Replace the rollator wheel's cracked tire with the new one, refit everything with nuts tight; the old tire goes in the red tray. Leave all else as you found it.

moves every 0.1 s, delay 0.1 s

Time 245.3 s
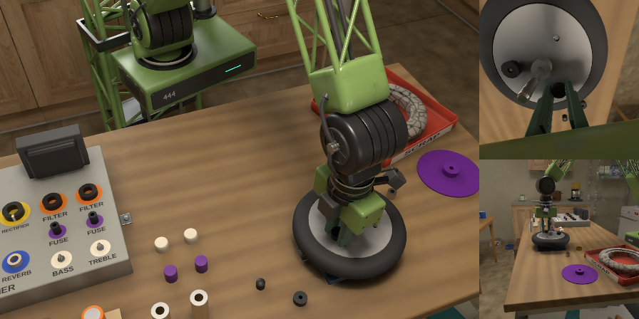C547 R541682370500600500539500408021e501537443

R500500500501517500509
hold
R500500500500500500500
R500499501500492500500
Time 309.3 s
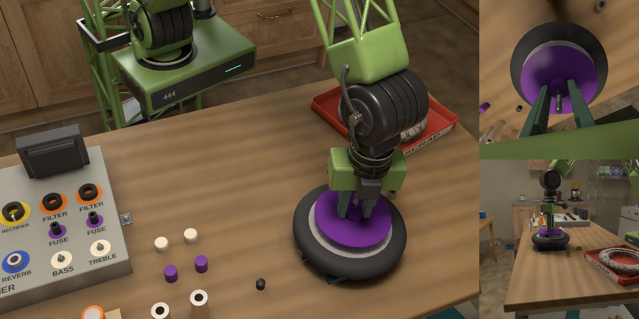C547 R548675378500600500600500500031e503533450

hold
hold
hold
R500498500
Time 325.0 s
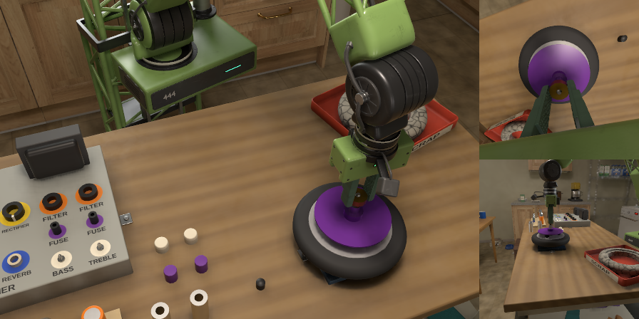C547 R548667378500600500406500467029e501530454

hold
hold
R500501500500517500500
R500501500500534500500
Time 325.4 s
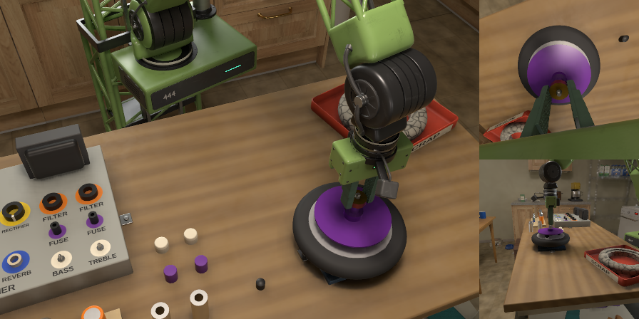C547 R548668378500600500403500476029e501530454

R500501500500541500500
R500501500500542500500
R500501500500542500500
R500501500500542500500
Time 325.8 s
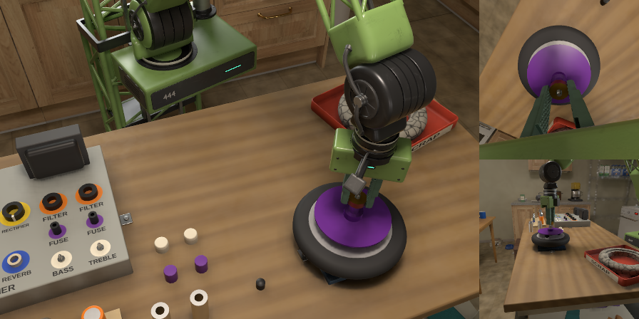C547 R548668378500600500407500537029e501530454

R500501500500542500500
R500501500500542500500
R500501500500542500500
R500501500500542500500
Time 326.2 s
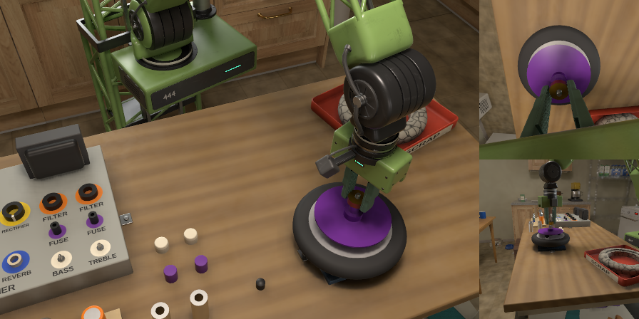C547 R548668378500600500446500584029e501530454

R500501500500542500500
R500501500500542500500
R500501500500542500500
R500501500500542500500
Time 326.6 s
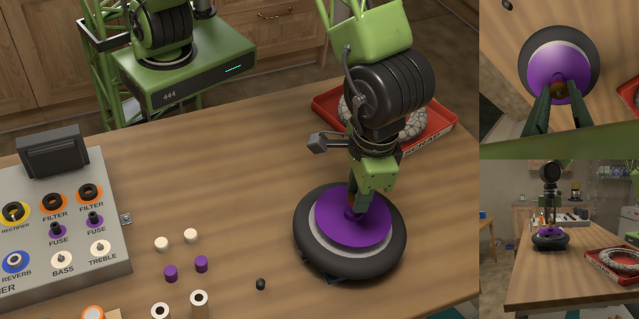C547 R548668378500600500505500600029e501530454

R500501500500542500500
R500501500500542500500
R500501500500542500500
R500501500500542500500
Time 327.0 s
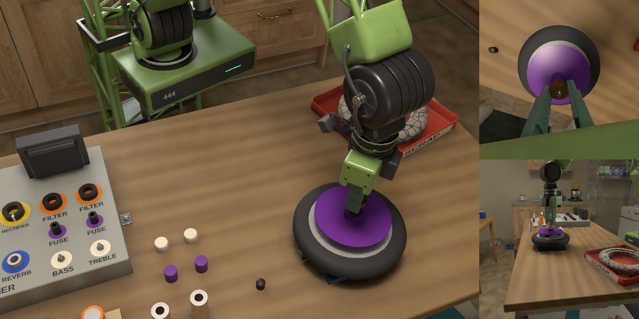C547 R548668378500600500562500578029e501530454

R500501500500542500500
R500501500500542500500
R500501500500543500500
R500501500500543500500
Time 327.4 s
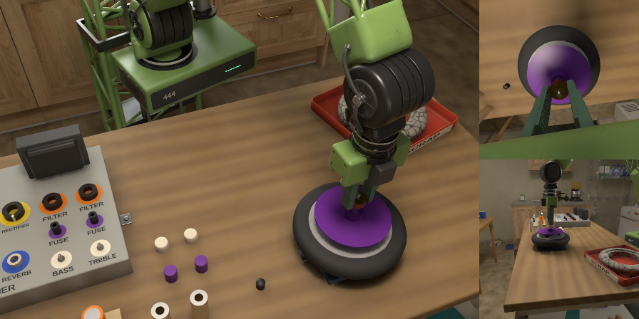C547 R548668378500600500596500527029e501530454

R500501500500542500500
R500501500500542500500
R500501500500542500500
R500501500500542500500
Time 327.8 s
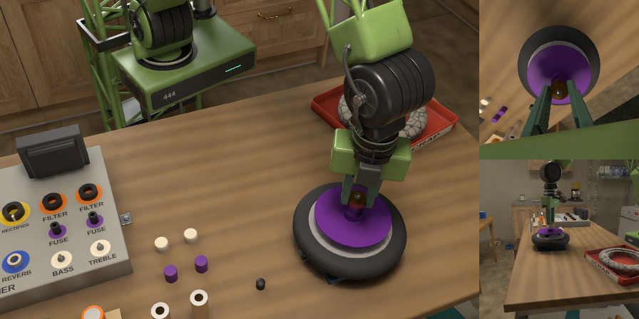C547 R548668378500600500594500465029e501530454

R500501500500542500500
R500501500500542500500
R500501500500542500500
R500501500500542500500
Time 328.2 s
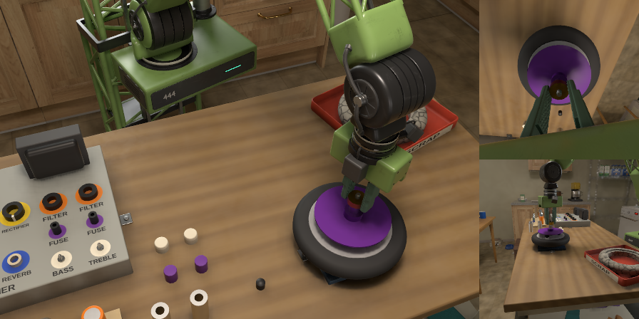C547 R548668378500600500556500417029e501530454

R500501500500537500510
R500501500500521500509
R500501500500507500500
hold
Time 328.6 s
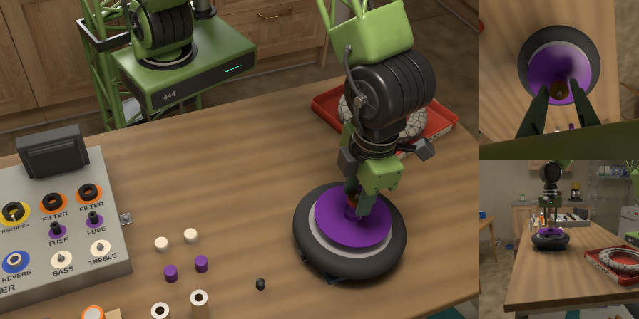C547 R548668378500600500525500403038e501531454

R500500500500495500500
R500500500500479500500
R500500500500465500500
R500500500500460500500
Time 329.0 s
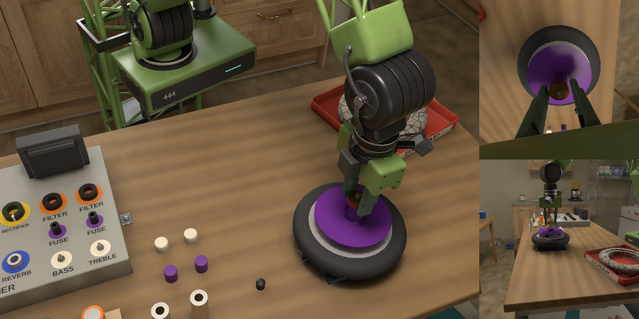C547 R548668378500600500551500414038e501530454

R500500500500459500500
R500500500500459500500
R500500500500459500500
R500500500500459500500
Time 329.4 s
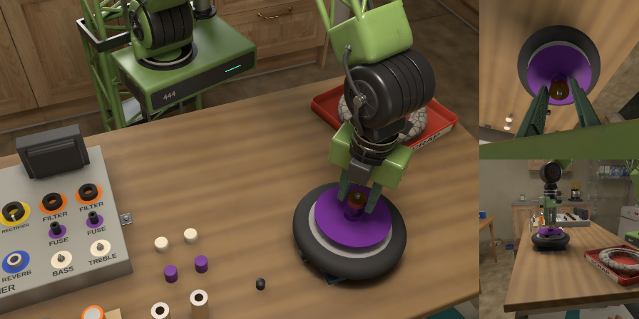C547 R548668378500600500591500460038e501530454

R500500500500458500500
R500500500500458500500
R500500500500459500500
R500500500500459500500
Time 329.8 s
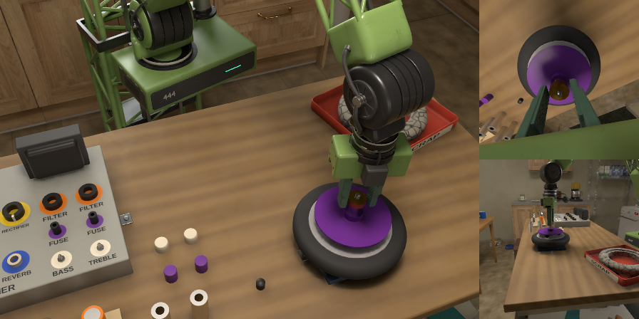C547 R548668378500600500598500521038e501530454

R500500500500459500500
R500500500500459500500
R500500500500459500500
R500500500500459501500
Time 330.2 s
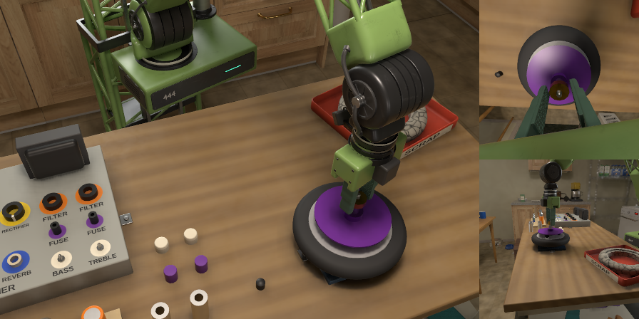C547 R548668378501600500567500574038e501530454

R500500500500459501500
R500500500500459500500
R500500500500458500500
R500500500500458500500
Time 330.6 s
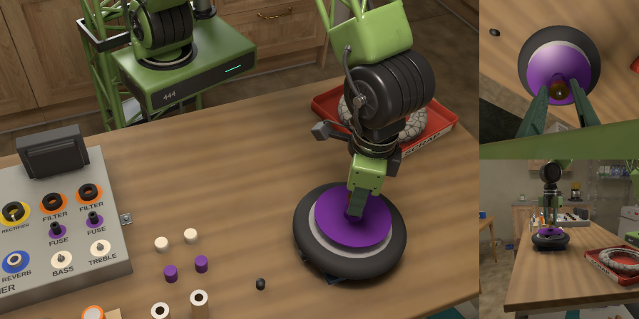C547 R548668378500600500511500599038e501530454

R500500500500459500500
R500500500500459500500
R500500500500459500500
R500500500500459500500
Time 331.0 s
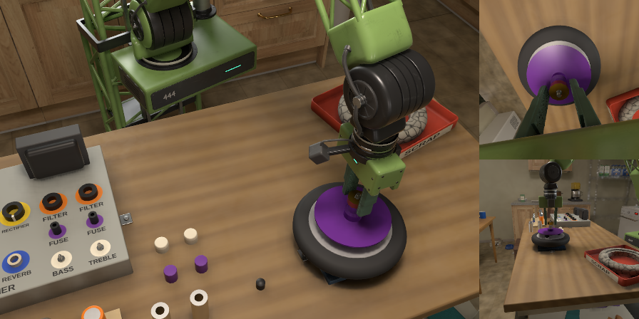C547 R548668378500600500451500587038e501530454

R500500500500459500500
R500500500500459500500
R500500500500459500500
R500500500500459500500
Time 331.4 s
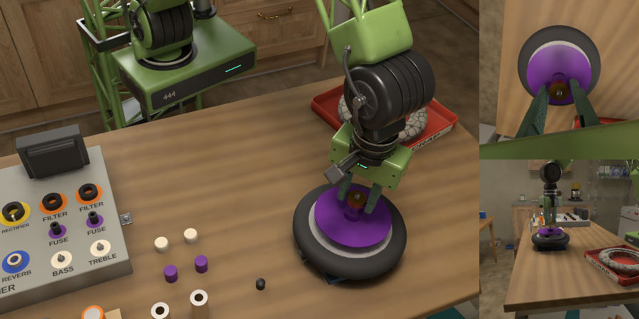C547 R548668378500600500410500543038e501530454

R500500500500458500500
R500500500500458500500
R500500500500459500500
R500500500500467500462
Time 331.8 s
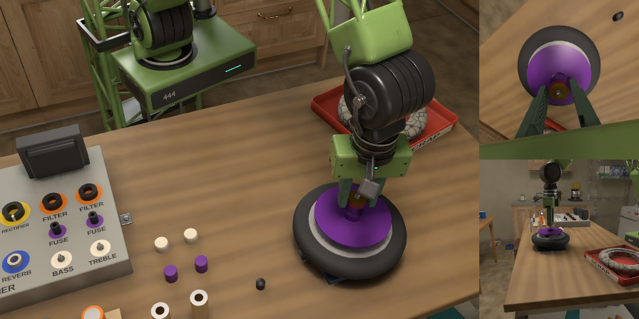C547 R548668378500600500402500482038e501531454

R500500500500483500500
hold
hold
hold
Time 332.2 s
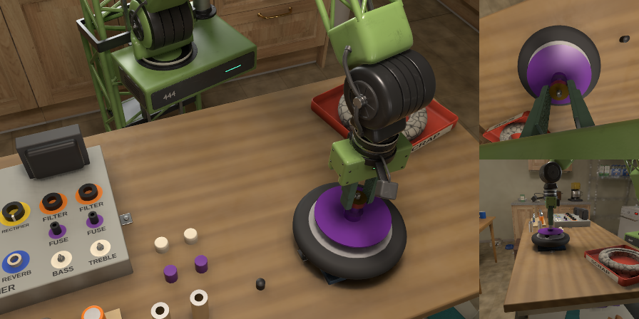C547 R548668378500600500406500467029e501531454

hold
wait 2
R500500500500517500500
R500500500500535500500
R500500500500541500500
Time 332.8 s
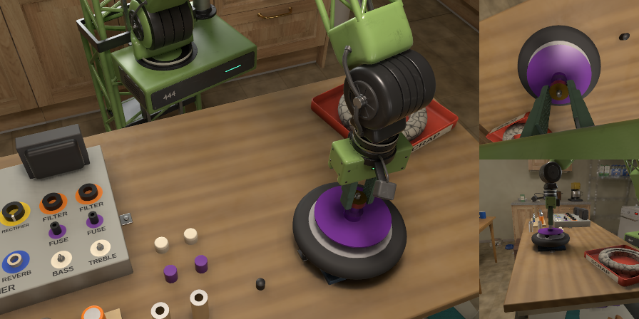C547 R548668378500600500401500484029e501531454

R500500500500541500500
R500500500500541500500
R500500500500541500500
R500500500500541500500
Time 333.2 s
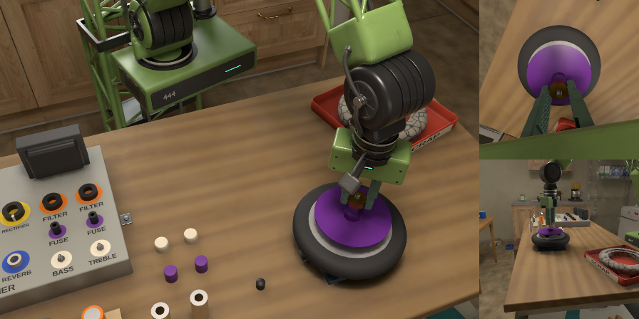C547 R548668378500600500410500544029e501531454

R500500500500542500500
R500500500500542500500
R500500500500541500500
R500500500500541500500
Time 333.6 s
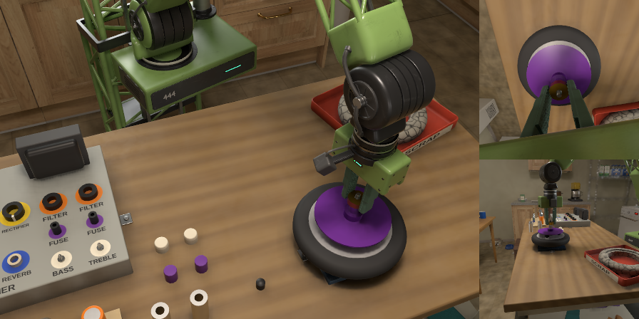C547 R548668378500600500453500589029e501531453

R500500500500541500500
R500500500500541500500
R500500500500541500500
R500500500500542500500
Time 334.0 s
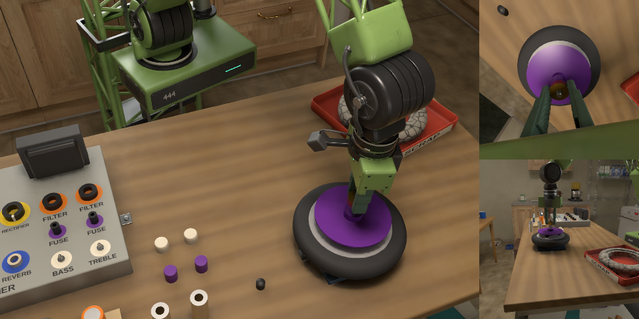C547 R548668378500600500513500599029e501531454

R500500500500542500500
R500500500500541500500
R500500500500541500500
R500500500500541500500
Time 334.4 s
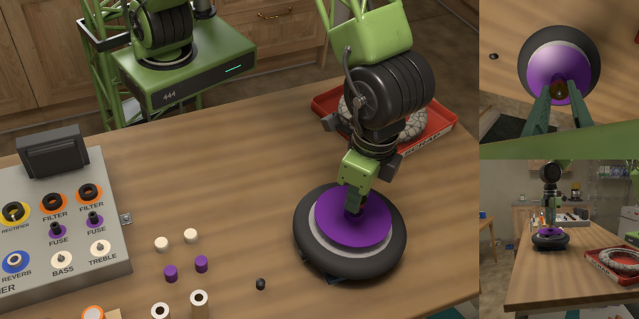C547 R548668378500600500569500573029e501531454

R500500500500541500500
R500500500500542500500
R500500500500542500500
R500500500500541500500
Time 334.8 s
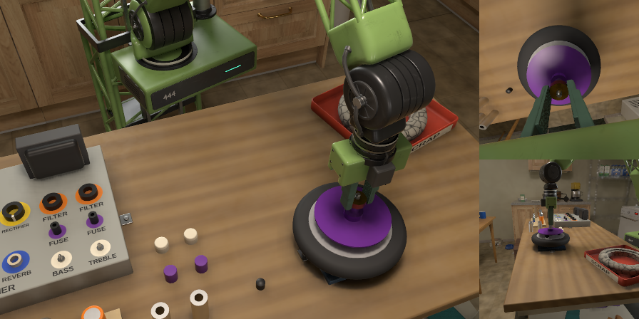C547 R548668378500600500598500518029e501531453

R500500500500541500500
R500500500500541500500
R500500500500541500500
R500500500500541500500
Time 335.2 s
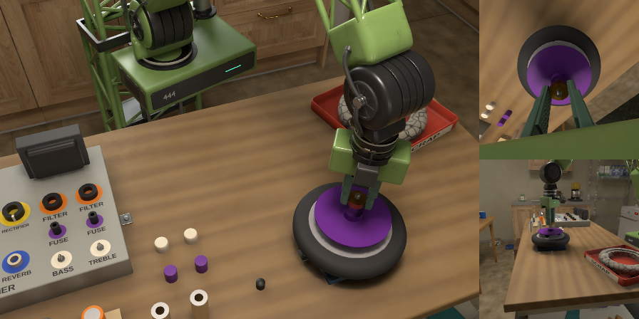C547 R548668378500600500591500458029e501531454

R500500500500542500500
R500500500500542500500
R500500500500541500500
R500500500500536500510
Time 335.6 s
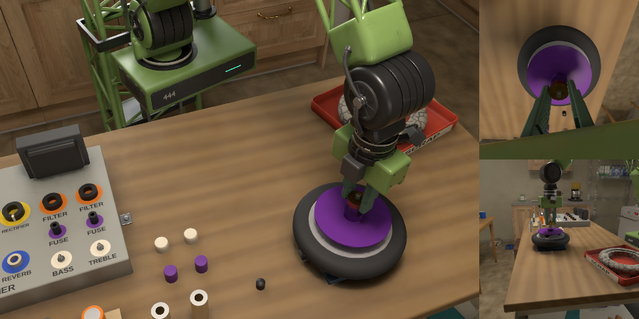C547 R548668378500600500549500413029e501531453

R500500500500521500509
hold
hold
R500500500500494500500
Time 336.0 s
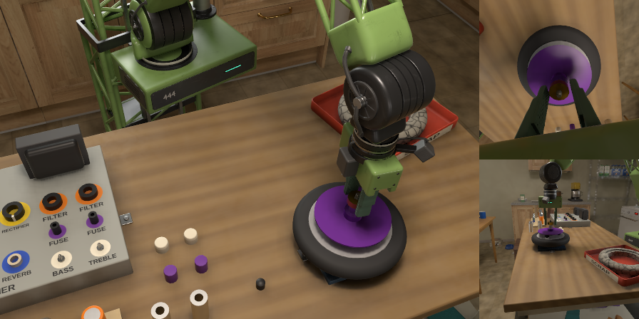C547 R548668378500600500524500403038e501531453

R500500500500479500500
R500500500500465500500
R500500500500460500500
R500500500500459500500
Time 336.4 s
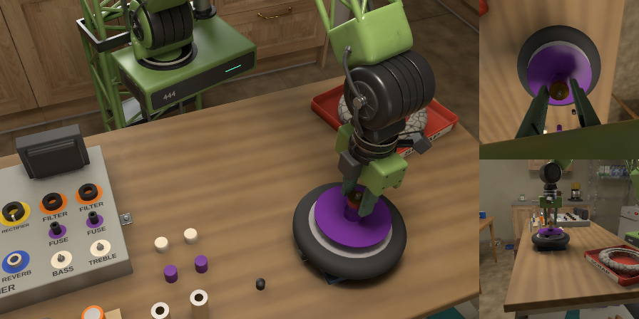C547 R548668378500600500557500418038e501531453

R500500500500459500500
R500500500500459500500
R500500500500459500500
R500500500500458500500
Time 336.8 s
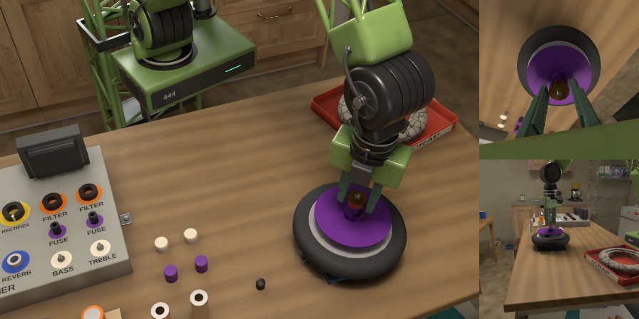C547 R548668378500600500594500467038e501531453

R500500500500458500500
R500500500500459500500
R500500500500459500500
R500500500500459500500
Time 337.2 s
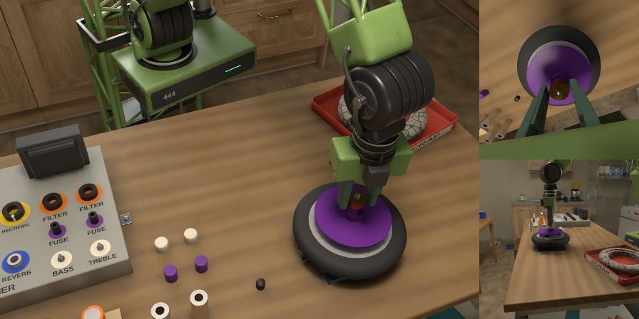C547 R548668378500600500596500528038e501531453

R500500500500459500500
R500500500500459500500
R500500500500459500500
R500500500500459500500
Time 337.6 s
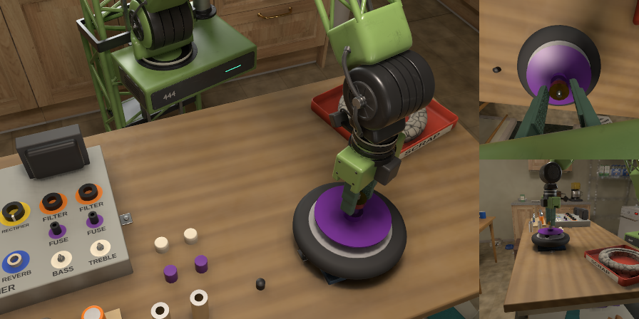C547 R548668378500600500561500579038e501531453

R500500500500459500500
R500500500500458500500
R500500500500458500500
R500500500500459500500
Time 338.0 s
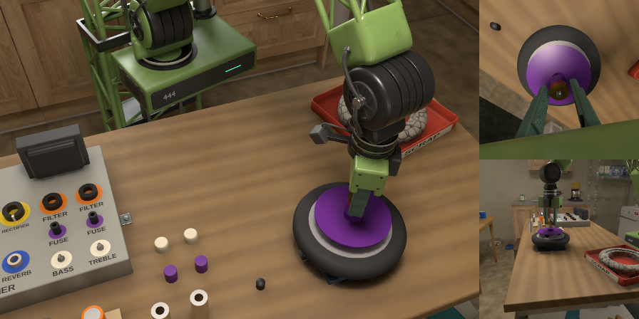C547 R548668378500600500503500600038e501531453

R500500500500459500500
R500500500500459500500
R500500500500459500500
R500500500500459500500
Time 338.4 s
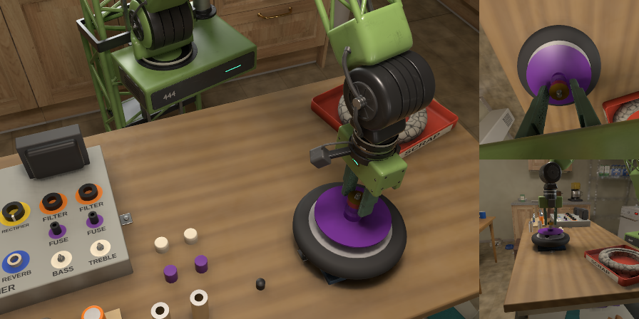C547 R548668378500600500445500583038e501531453

R500500500500459500500
R500500500500459500500
R500500500500459500500
R500500500500458500500
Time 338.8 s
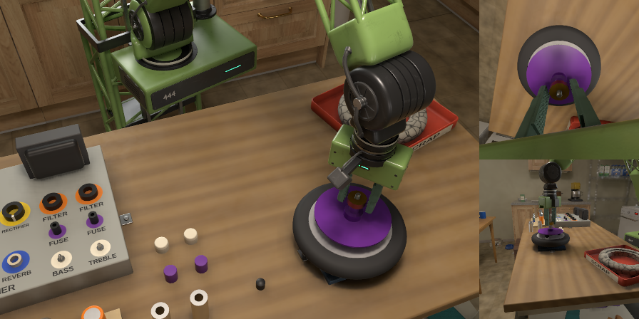C547 R548668378500600500407500536038e501531453

R500500500500458500500
R500500500500459500500
R500500500500467500462
R500500500500483500500
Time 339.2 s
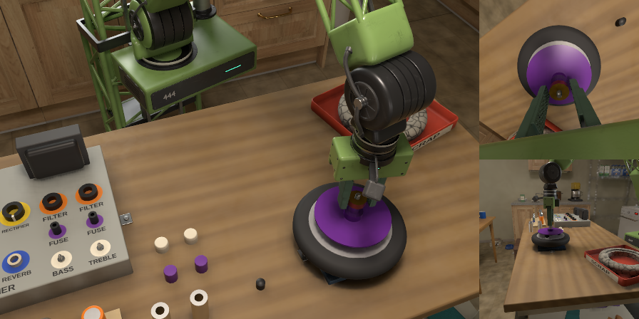C547 R548668378500600500403500475038e501531453

hold
hold
hold
hold
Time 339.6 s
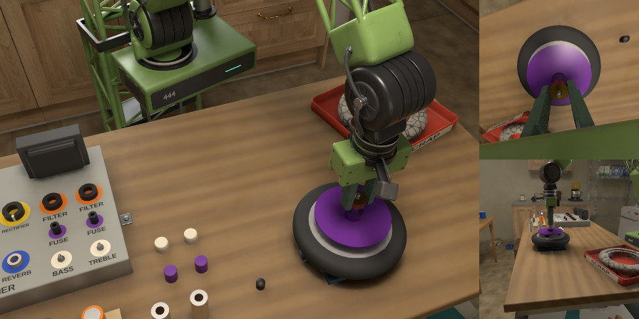C547 R548668378500600500406500467029e501531453

hold
hold
R500500500500517500500
R500500500500535500500
R500500500500541500500
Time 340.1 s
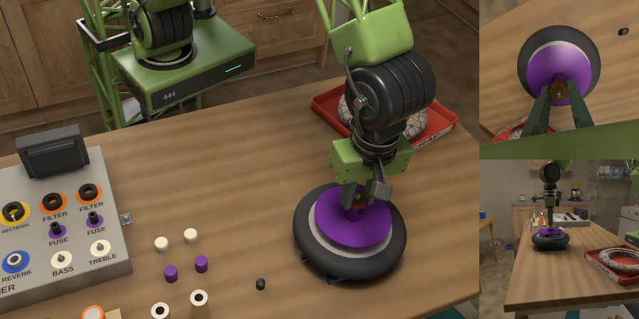C547 R548668378500600500400500492029e501531453

R500500500500541500500
R500500500500541500500
R500500500500541500500
R500500500500541500500
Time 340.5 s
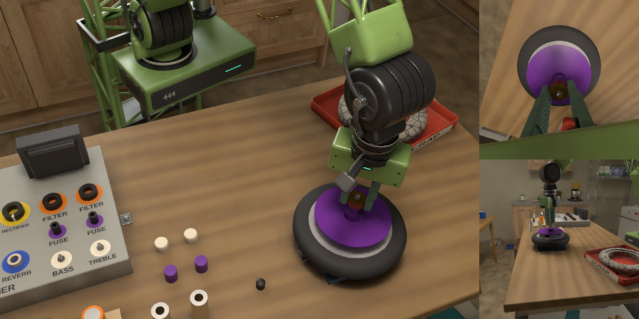C547 R548668378500600500414500551029e501531453

R500500500500542500500
R500500500500542500500
R500500500500541500500
R500500500500541500500
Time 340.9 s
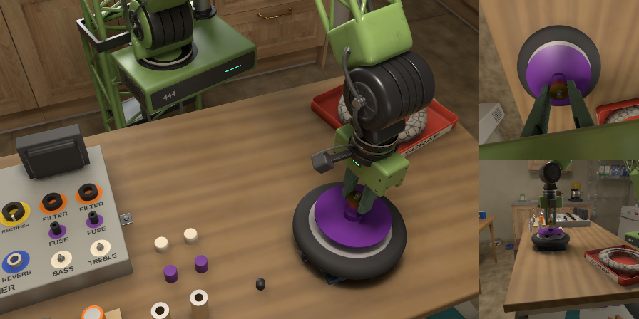C547 R548668378500600500460500592029e501531453

R500500500500541500500
R500500500500541500500
R500500500500541500500
R500500500500542500500
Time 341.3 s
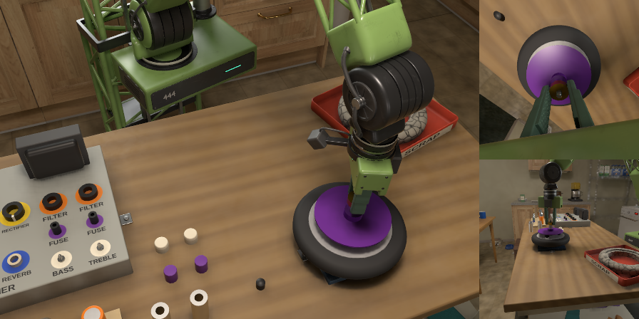C547 R548668378500600500521500598029e501531453

R500500500500542500500
R500500500500541500500
R500500500500541500500
R500500500500541500500
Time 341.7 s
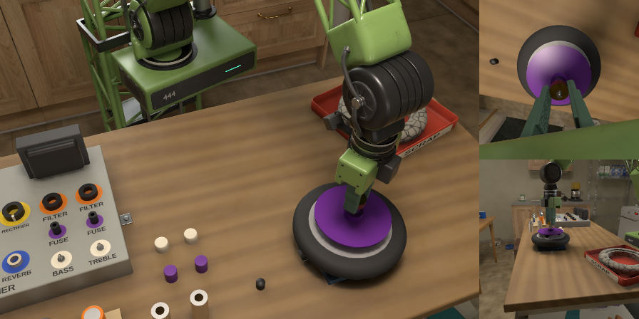C547 R548668378500600500574500567029e501531453

R500500500500541500500
R500500500500541500500
R500500500500542500500
R500500500500542500500
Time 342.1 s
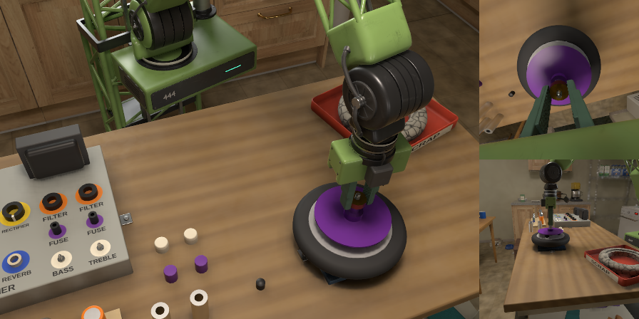C547 R548669378500600500599500511029e501531454

R500500500500541500500
R500500500500541500500
R500500500500541500500
R500500500500541500500
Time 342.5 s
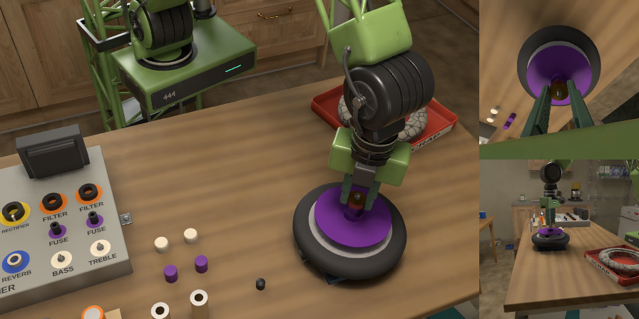C547 R548669378500600500587500451029e501531454

R500500500500542500500
R500500500500542500500
R500500500500541500500
R500500500500536500510
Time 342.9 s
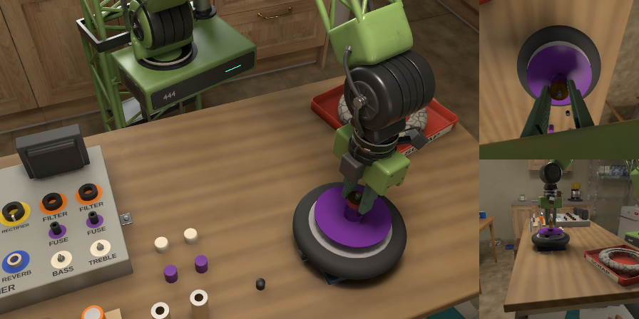C547 R548669378500600500542500409029e501531454

R499500500500521500509
hold
R500500500
R501500500500494500500
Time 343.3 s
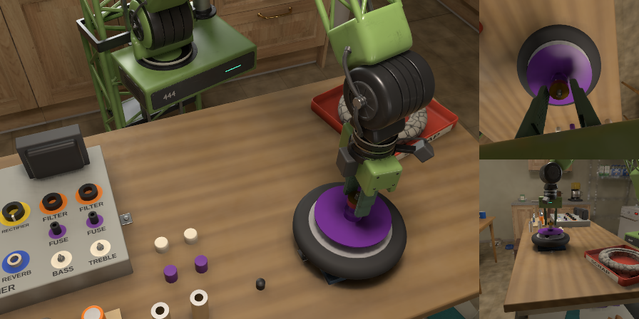C547 R548669378500600500524500403038e501531453

R500500500500479500500
R500500500500465500500
R500500500500460500500
R500500500500459500500
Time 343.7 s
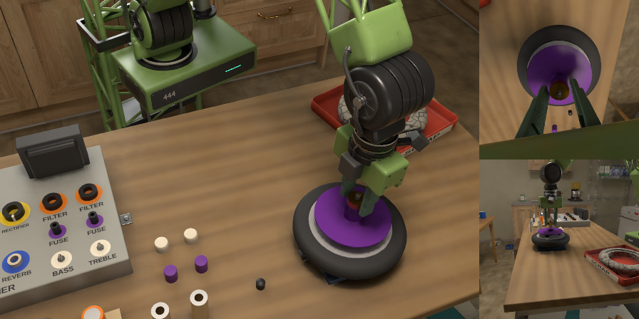C547 R548669378500600499564500423038e501531454

R500500500501459500500
R500500500501459500500
R500500500500459500500
R500500500500458500500
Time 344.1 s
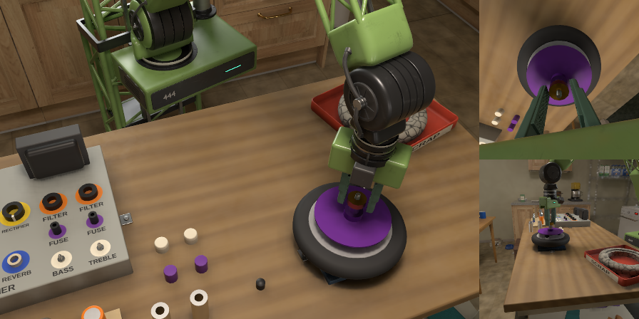C547 R548669378500600500597500474038e501531453

R500500500500458500500
R500501500500459500500
R500500500500459500500
R500500500500459500500
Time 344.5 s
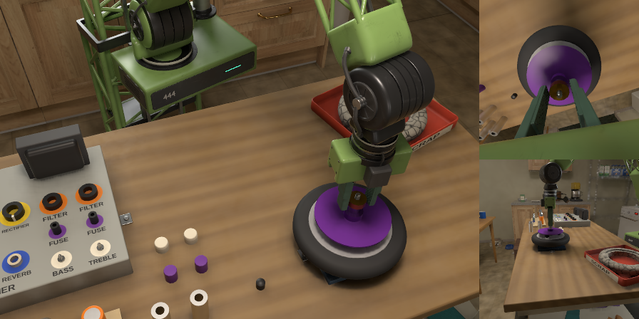C547 R548669378500600500593500536038e501531453

R500500500500459500500
R500499500500459500500
R500500500500459500500
R500500500500459500500
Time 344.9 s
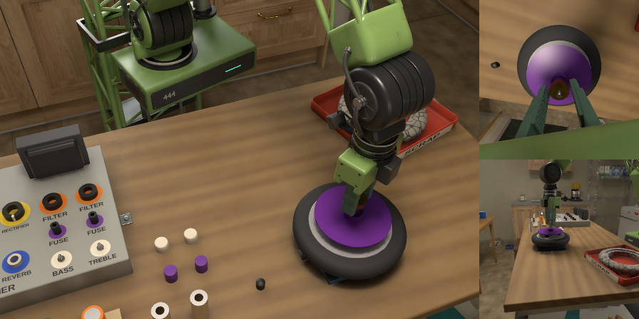C547 R548669378500600500555500583038e501531453

R500500500500459500500
R500500500500458500500
R500500500500458500500
R500500500500459500500
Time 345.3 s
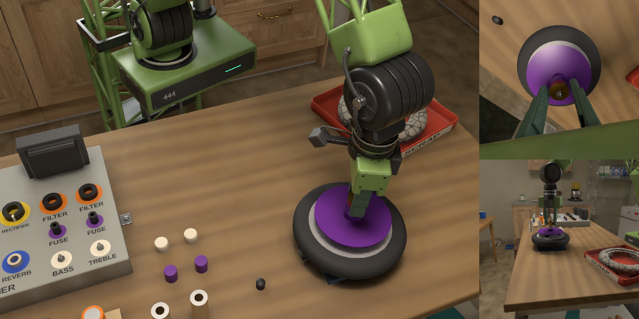C547 R548669378500600500495500600038e501531453

R500500500500459500500
R500500500500459500500
R500500500500459500500
R500500500500459500500
